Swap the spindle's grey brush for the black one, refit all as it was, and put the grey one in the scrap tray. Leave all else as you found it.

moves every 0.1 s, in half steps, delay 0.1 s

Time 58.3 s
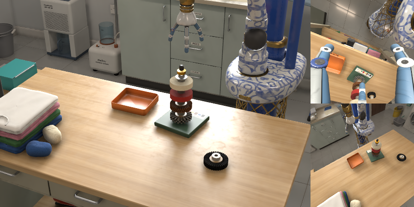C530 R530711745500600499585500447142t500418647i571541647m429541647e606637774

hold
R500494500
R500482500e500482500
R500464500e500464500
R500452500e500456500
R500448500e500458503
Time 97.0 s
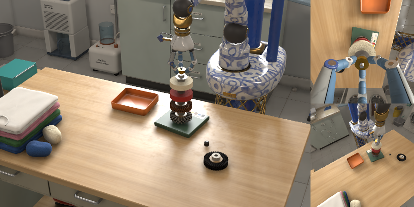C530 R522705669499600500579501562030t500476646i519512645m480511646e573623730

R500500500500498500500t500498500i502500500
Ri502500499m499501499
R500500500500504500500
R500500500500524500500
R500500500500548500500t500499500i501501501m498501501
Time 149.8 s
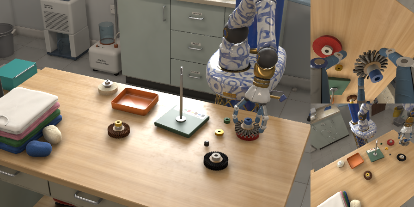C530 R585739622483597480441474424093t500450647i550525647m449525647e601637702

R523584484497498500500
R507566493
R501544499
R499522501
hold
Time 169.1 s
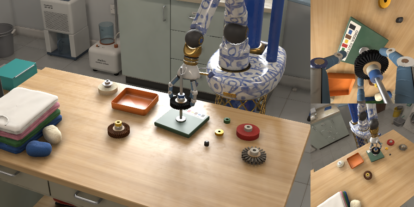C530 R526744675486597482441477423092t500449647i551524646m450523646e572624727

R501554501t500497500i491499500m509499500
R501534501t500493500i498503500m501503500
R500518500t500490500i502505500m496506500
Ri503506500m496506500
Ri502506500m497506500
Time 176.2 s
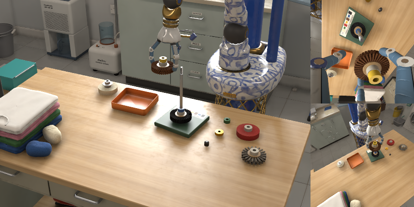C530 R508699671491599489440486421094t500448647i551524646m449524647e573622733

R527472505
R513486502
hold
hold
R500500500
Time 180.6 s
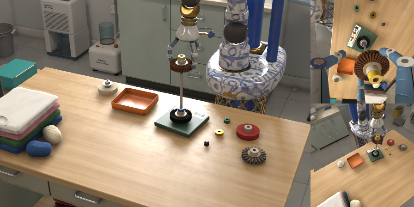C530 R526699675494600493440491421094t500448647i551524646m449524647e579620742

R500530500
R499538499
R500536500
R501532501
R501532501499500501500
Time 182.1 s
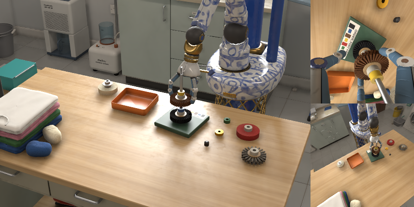C530 R526741675485597481441475423093t500448647i551523646m450523647e573623730

R500516500t500492500i503505500m497506500
R501504501t500493500i503506500m497506500
Ri502506500m497506500
Ri500504500m499504500
Rm500502500
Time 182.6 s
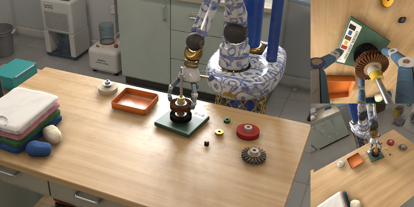C530 R526745675485597481441475423107t500439647i554529646m446530647e572624727

Ri499500500m501500500
R499496501t500498500i502501500m499501500
R500480503t500496500i503501500m497501500
R505462509t500497500
R521448527i501501500
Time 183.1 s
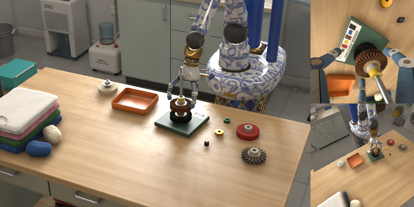C530 R526744675485597481442475423111t500437647i555532647m445532647e572623729

R540446542
R565464527503500497500
R585490502506500494500t500499500i501501500m499501500
R591512476509500495500
R593524464509500495500
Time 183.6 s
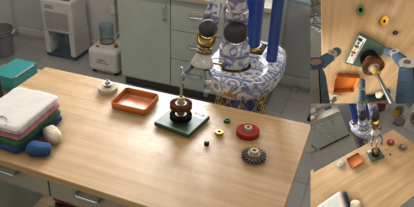C530 R539734680486597482441477423114t500435647i556533647m443532647e581619743

R591530457507500493500
R591530457507500493500
R593530458507500493500
R593530458507500493500
R591530457507500493500e525518440
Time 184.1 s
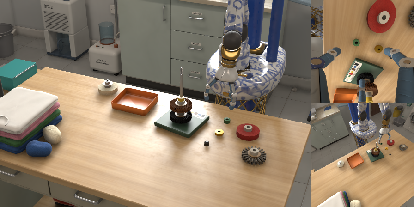C530 R567742668491599490440487421115t500434647i557533647m443533647e583621732

R591530457507498493500
R587530461504498493500
R579526463504500493500
R561520472
R540512481503500497500
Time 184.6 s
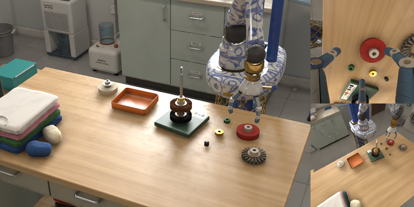C530 R590750657496600497439495421116t500434647i557533647m443533647e590627716

R520506492
hold
R500498500499500499500
hold
R499502499
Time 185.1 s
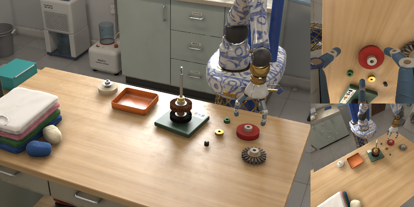C530 R594751655497600497439496421116t500434647i557533647m443533647e592629713

R499514496
R499528496
R497540497
R499544499
R500542500
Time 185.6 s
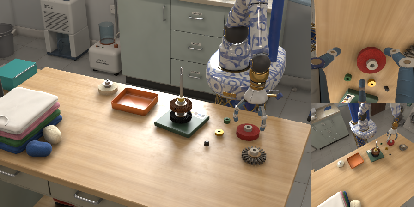C530 R594758655498600498439497421116t500434647i557533647m443533647e592632708

R500536500t500503500i498498500m502499500
R500522500t500509500i493496500m507496500
R500510500t500512500i490494500m510494500
Ri489494500m510494500
Rt500505500i500500501m498501500
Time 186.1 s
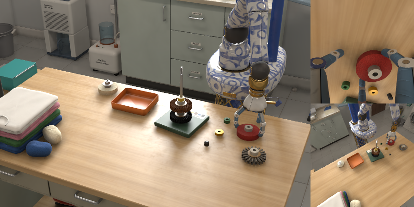C530 R594765654497600497439496421100t500444647i551529646m448529647e593636703

Rt500503499i501501500m497503500
R499500501t500504500
Rt500495500i498500500m503499500
Rt500498500i492496500m509495500
Ri498499500m502499500
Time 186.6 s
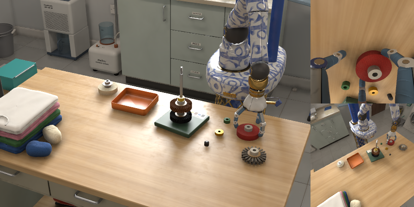C530 R594765655498600497439496421099t500446647i551529647m447530647e593636703

Rt500502500i500501500m499501500
Rt500502500
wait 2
Rt500501500
Rt500502500
hold
Rt500504500
Rt500502500i495497500m505498500
Rt500505499i490495500m510495500
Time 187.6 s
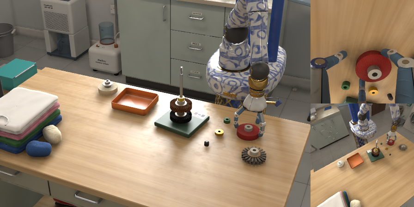C530 R594765655498600497439496421096t500451647i551529647m447530647e593636703

Rt500505499i489494500m512494500
hold
Rt500502500
R500498500t500502500i489496499m511497500
R501490501494500503500m511497500
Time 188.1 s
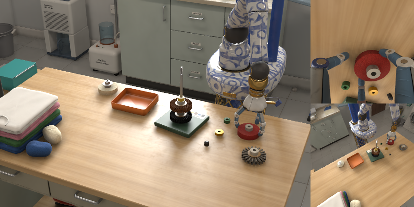C530 R594765655498600497439496421087t500456646i548525647m450526647e593636703

R501482501490500507500i489497500
R501474501489500508500
R500464500489500508500
R500440500
R494420503497500503500
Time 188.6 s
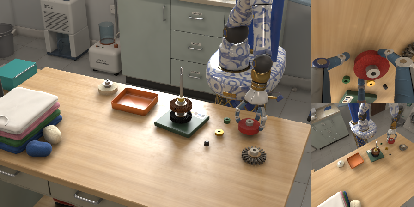C530 R594758654492599489440486421083t500458646i547523647m451525647e597632709

R477410505
R460410508t500494501i499503500m501503500
R443414507t500495501i494501500m508499500
R432420510i493500499m510499499
R428424511i492499499m511498499
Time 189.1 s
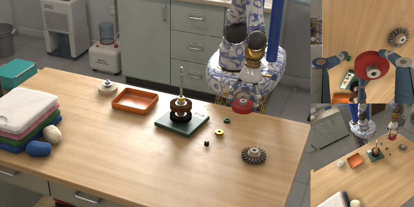C530 R584734656491599488440485421087t500453647i546525647m452525647e591623727

R428424511i491499499m512498499
R428424511i489498499m512498499
R428424511i488498499m513498499
R428422511i487498499
R428424511i487498499m514498499
